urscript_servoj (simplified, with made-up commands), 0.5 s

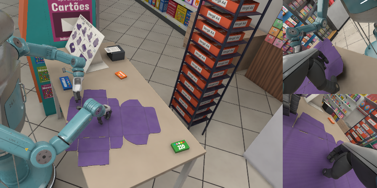R joints 59 11 -45 86 45 -74 -8, 574 3 18, 2 1 -100, 57 82 2, 33, tips 14 24 124, 21 73 126, 4 70 125. L joints 44 53 -39 119 87 -69 -40, 418 165 25, 1 -9 -100, -8 99 -9, 31, tips 16 -15 108, 16 -77 108, 6 -44 74. Torso joints 202. Base. Camera 566 -792 897, 19 74 -64, 98 -13 13
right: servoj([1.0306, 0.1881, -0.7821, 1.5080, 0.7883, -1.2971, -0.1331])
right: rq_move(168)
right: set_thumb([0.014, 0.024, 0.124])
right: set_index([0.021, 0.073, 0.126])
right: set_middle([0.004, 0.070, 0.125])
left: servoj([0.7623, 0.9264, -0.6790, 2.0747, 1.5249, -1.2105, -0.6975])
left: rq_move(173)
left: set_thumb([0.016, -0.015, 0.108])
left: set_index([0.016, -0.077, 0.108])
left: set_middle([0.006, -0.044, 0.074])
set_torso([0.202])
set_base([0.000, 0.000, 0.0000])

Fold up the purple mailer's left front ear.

right: servoj([1.0109, 0.1918, -0.7939, 1.4895, 0.7831, -1.2834, -0.1457])
right: rq_move(187)
right: set_thumb([0.018, 0.027, 0.125])
right: set_index([0.021, 0.066, 0.125])
left: servoj([0.8180, 0.8970, -0.6820, 2.0993, 1.5234, -1.2497, -0.6255])
left: rq_move(183)
left: set_thumb([0.016, -0.018, 0.106])
set_torso([0.201])
set_base([0.000, 0.000, -0.0003])
